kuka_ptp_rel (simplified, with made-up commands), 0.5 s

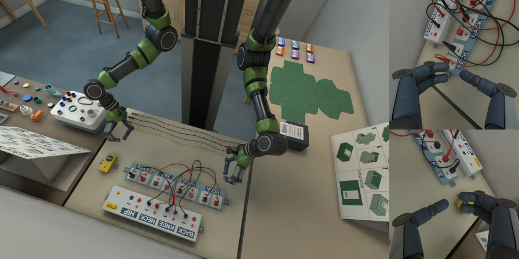R joints 35 -17 94 31 -94 -31, 390 -247 97, 70 37 -61, 71 -45 53, 18, tips 0 -18 130, 12 17 131, -12 17 130. L joints 22 -16 98 25 -94 -20, 414 224 104, 62 -33 -71, -78 -33 -53, 18, tips 0 18 129, 12 -17 131, -12 -17 131. Torso joints 813. Base. Camera 664 124 810, -52 -10 -85, -28 96 6

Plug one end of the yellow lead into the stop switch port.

R: PTP_REL {A1 -3.81, A2 -0.47, A3 2.42, A4 -16.73, A5 -7.13, A6 5.20}
R: GRIP(17.4)
L: PTP_REL {A1 -1.54, A2 -1.56, A3 0.79, A4 -14.40, A5 -6.98, A6 2.15}
L: GRIP(17.3)
